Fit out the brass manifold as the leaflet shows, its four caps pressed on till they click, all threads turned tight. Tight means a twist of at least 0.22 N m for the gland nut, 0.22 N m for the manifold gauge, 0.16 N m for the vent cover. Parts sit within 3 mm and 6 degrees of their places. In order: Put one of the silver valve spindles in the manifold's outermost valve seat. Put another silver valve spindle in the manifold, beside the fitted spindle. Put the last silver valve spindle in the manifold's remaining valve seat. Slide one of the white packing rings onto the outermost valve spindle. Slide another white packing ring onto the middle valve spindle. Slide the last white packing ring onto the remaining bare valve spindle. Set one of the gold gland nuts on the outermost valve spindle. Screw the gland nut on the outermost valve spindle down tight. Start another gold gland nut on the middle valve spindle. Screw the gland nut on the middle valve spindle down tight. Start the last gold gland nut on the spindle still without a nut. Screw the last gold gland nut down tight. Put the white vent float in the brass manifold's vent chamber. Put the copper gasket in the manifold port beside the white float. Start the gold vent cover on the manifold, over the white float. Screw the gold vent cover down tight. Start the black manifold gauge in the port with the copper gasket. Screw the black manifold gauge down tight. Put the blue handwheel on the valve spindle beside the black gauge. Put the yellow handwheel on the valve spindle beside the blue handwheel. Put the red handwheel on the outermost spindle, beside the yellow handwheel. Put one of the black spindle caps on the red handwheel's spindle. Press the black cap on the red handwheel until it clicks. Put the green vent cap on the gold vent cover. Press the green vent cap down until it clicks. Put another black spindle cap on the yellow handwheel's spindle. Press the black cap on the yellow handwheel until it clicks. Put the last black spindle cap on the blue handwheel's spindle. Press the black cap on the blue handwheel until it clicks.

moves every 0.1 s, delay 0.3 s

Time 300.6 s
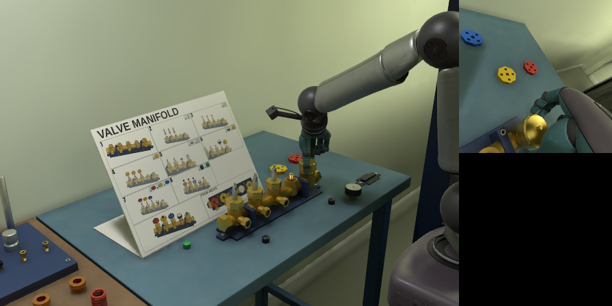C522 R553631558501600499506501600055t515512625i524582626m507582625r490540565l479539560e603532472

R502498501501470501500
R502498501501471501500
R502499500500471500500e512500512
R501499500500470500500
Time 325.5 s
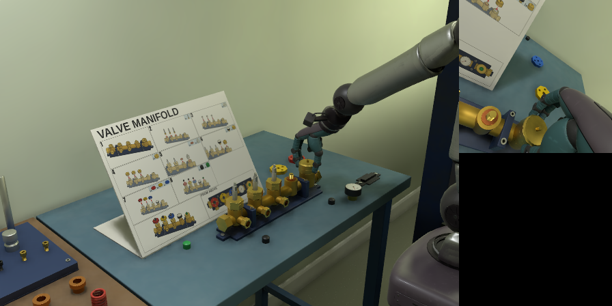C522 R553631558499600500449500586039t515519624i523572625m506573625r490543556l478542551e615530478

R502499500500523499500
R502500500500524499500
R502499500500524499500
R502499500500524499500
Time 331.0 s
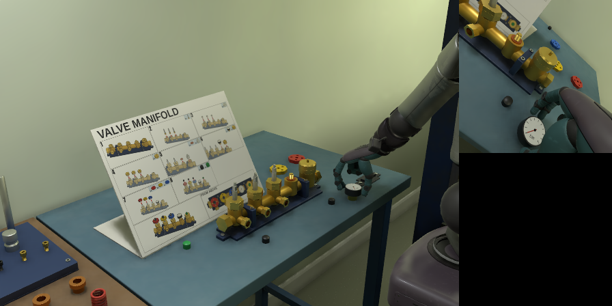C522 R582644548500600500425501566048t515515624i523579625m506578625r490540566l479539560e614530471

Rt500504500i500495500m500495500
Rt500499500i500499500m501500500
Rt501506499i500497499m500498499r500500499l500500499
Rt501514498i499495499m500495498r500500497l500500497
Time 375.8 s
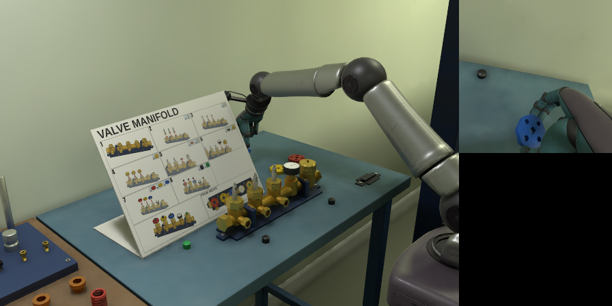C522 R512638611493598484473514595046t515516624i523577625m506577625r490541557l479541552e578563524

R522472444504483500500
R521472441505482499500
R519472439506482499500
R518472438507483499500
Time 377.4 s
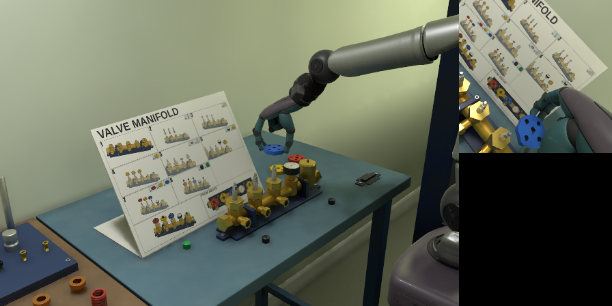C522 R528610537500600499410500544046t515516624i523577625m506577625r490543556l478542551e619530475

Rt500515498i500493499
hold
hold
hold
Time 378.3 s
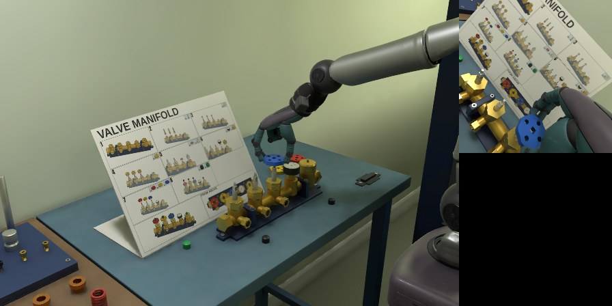C522 R528614534500600500409500540046t514516624i524577625m506577625r490543556l478542551e619530475

R501506500
R501506500
R501506499
R501506499
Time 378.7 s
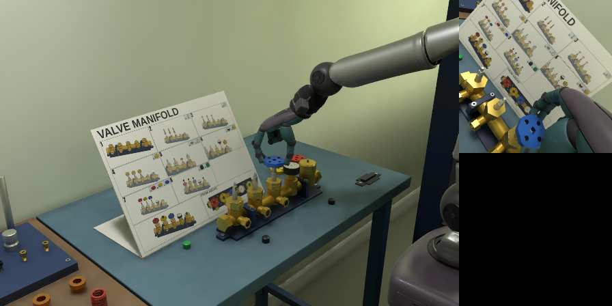C522 R528616534500600500409500541046t514516624i524577625m506577625r490543556l478542551e619530476

R501506500
R501506500
R501506500
R501507500
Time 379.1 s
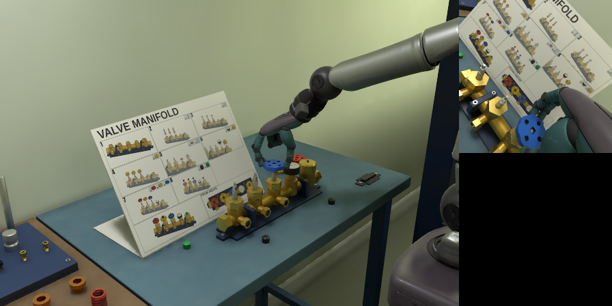C522 R528618534500600500409500540046t514515624i524577625m506577625r490543556l478542551e618530476

R501506500
hold
hold
Rt502515498
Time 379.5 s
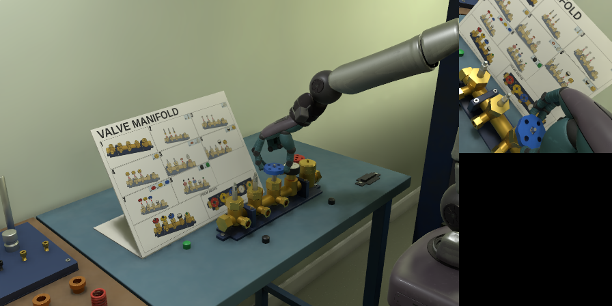C522 R528621534500600500409500540046t514515624i524577625m506577625r490543556l478542551e618530477

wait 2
Rt501508500i500497500m500497500
R501500500t499500500i500499500m500500501
R501498500t500498500i500502500m500502500
R501495500t500496500i500504500m500504500
R502488500t500493500i500508500m500508499r500499502l500499501
R502481501m500506500r501497503l501497503
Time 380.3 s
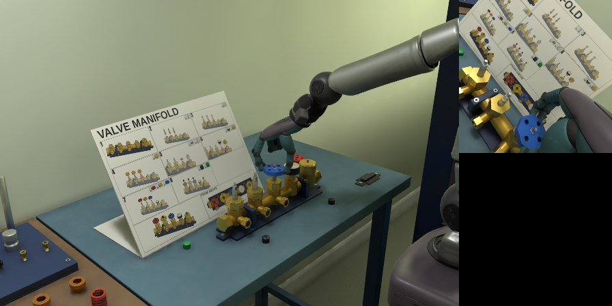C522 R528621534500600500409500540048t515514624i524577625m506578626r490543556l478542551e617530478

R502478506t500497500i499504500r500498506l501498505
R503480512500501500500r500499504
R506487523t501501500
R508495533500502500500r500500502l500500502
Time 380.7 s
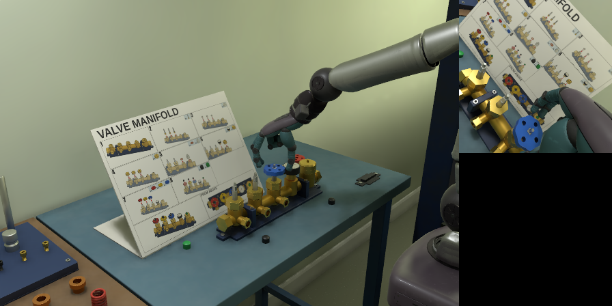C522 R528617534500600500409500541062t514507624i524585625m506585625r490540559l478539553e619530476

R510504545500503500500r500500502
R511512553500504500500r500500502l500500502
R512518559500504500500r500500502
R513523561500504500500r500500502l501500502
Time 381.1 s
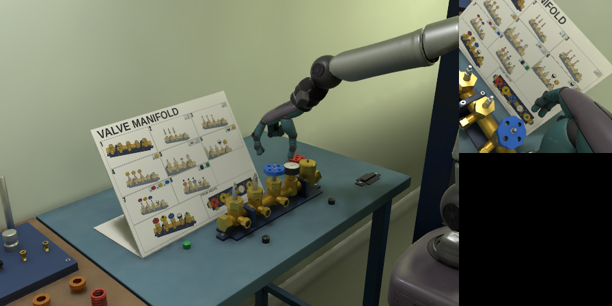C522 R529613540500600500409500542062t515508624i523585625m506585625r490540562l478539556e618530477

R511528560500504501500r500500502
R510532558501504501500e491516550
R509536556501504500500e492519550
R508536553501504500500
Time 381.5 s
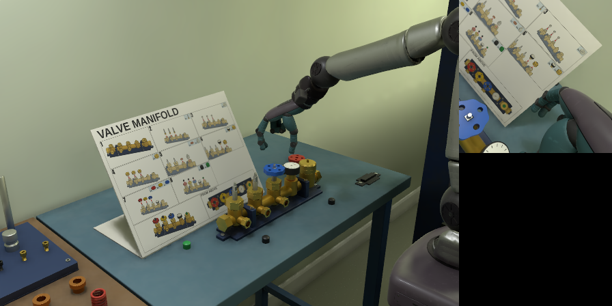C522 R533618560500600499411500546062t515508624i523585625m506585625r490540565l478539559e613532490

R507534546501503500500
R506530540501503501500
R505524531
R504518523500502500500
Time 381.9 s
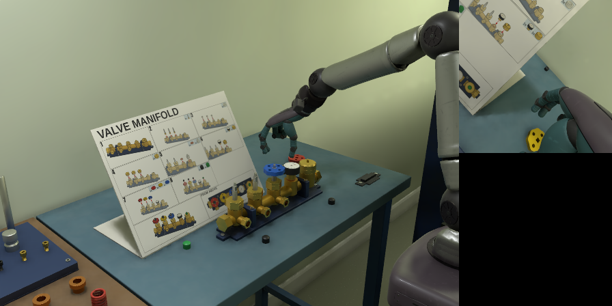C522 R536632582500600499413500550062t515508624i523585625m506585625r490540566l479539559e609541511

R502511513
hold
hold
R501499500
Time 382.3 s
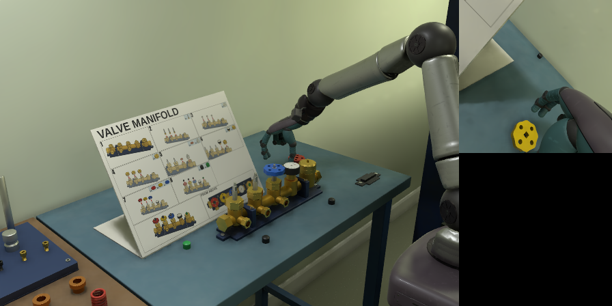C522 R538640593500600499415500552062t515508624i523585625m506585625r490540566l479539559e608546520

hold
R501500500
R500507499
R500515499
R500519499
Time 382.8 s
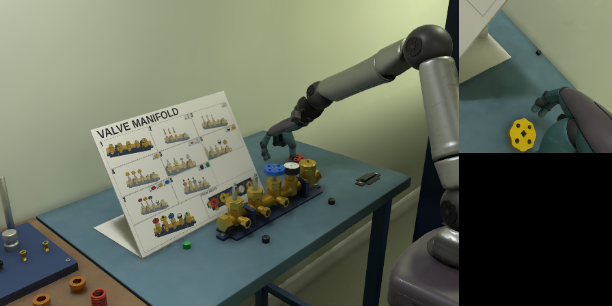C522 R538641594500600500415500553062t515508624i523585625m506585625r490540566l479539559e608546520

R500517500
R500511499
hold
R501501499
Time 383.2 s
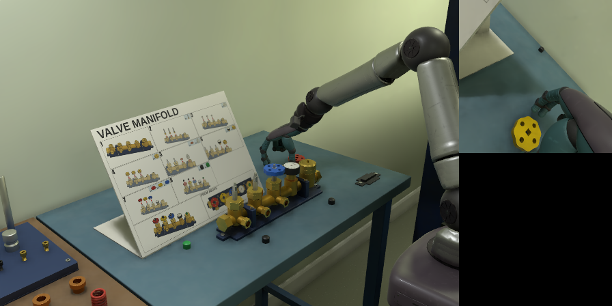C522 R537647594500600499415500553062t515508624i523585625m506585625r490540566l479539559e608548523

hold
hold
Rt500505500i500495500m500495500
hold
Rt500505500i500495500m500495500
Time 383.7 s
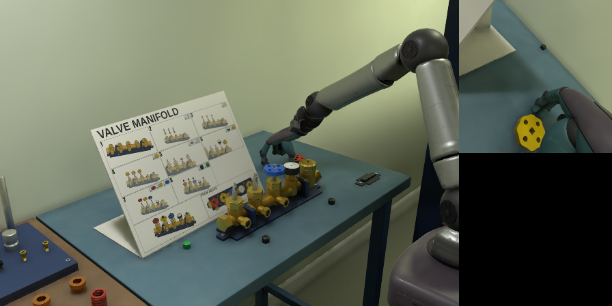C522 R538648594500600500415500553062t515508624i523585625m506585625r490540566l479539559e608549523

Rt500504500i500495500m500495500
Rt500504500i500495500m500495500
Rt500504500i500495500m500495500
Rt500503500i500499500m500499500
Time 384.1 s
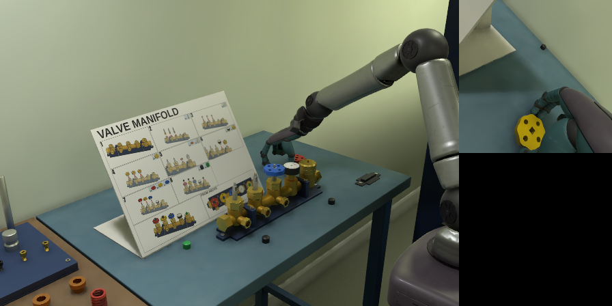C522 R538648594500600500415500553050t515513624i523579625m506579625r490540566l479539559e608549523

Rt500509499i500498500m500497499r500500498l500500499
Rt501515498i500495499m500495498r500500497l500500497
Rt501515498i499494499m500494498r500500497l501500497
R501495499t501515498i499492499m500491498r500500497l501501497
R501488499r500500497
R500480497r500500497l500500498
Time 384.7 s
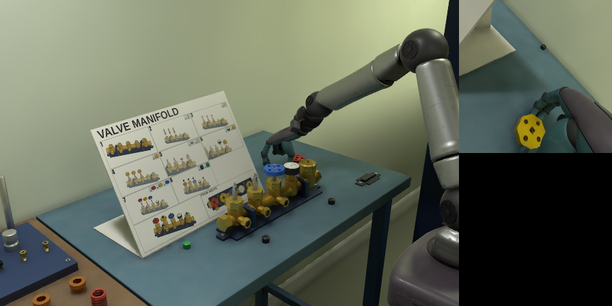C522 R537648594500600500415500553047t515515624i524577625m506577625r490540564l479539557e608549523

R499473493r500500497l500500498
R498468484
R497465473501499501500t501516498m500492498r500501497l500501498
R496463461500498501500
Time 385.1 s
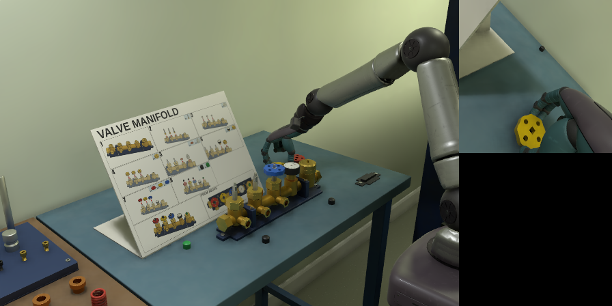C522 R537644594500600500415500553046t515515624i524577625m506577625r490540560l479540555e608546520

R494463453500497501500
R491464447500497501500r500501499l500501499
R489465444500497500500
R487467443500497500500
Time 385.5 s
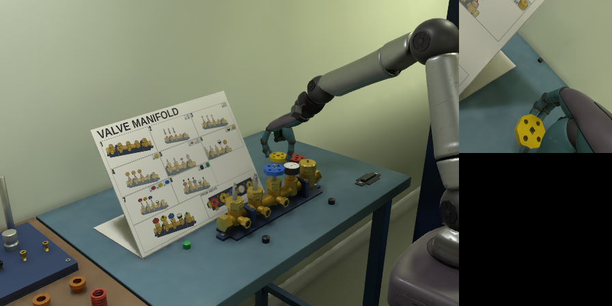C522 R536632584499600500414499552046t515515624i524577625m506577625r490541557l479541552e610539508

R484469443499497500500r499501499
R481471443499496500500
R479473443499496499500
R478476443500496499500
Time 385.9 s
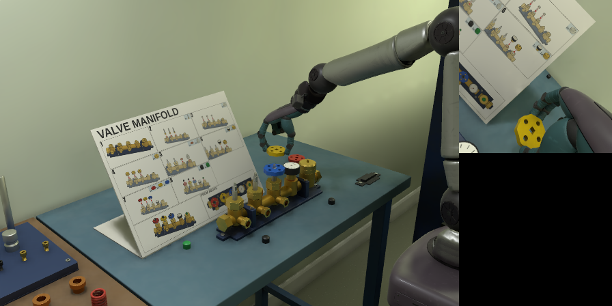C522 R532620565498600501413498548046t515515625i524577625m506577625r490542557l478541551e613533492

R478479442500496499500
R479484443
R480490446500497500500
R484497454500497500500
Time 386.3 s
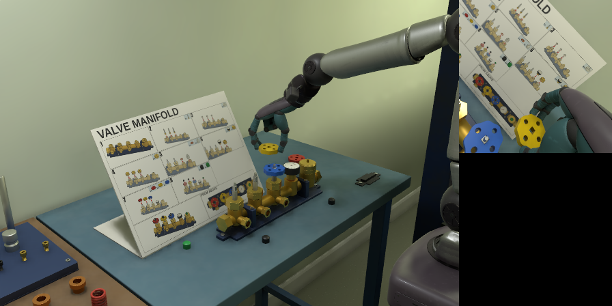C522 R524611545499600500410499544046t515515625i524577625m506577625r490542556l478542551e615531481

R487504463
R492511474499498500500
R495516485
R499515494
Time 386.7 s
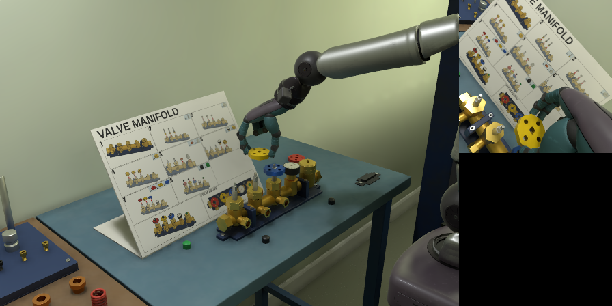C522 R518608529500600501409500541046t515515625i524577625m506577625r490542556l478542551e617530477

R500509498
hold
hold
hold
